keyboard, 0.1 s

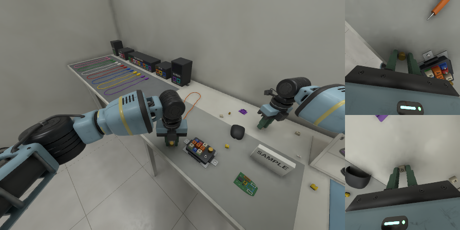R 433 439 396, -1 100 1, 97 1 23, 20. L -3 444 301, 0 100 0, 100 0 1, 27. Base. Head 0 43. Camera 456, 0 68 73, 100 0 0

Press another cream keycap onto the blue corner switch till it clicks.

R> z10 L> x2
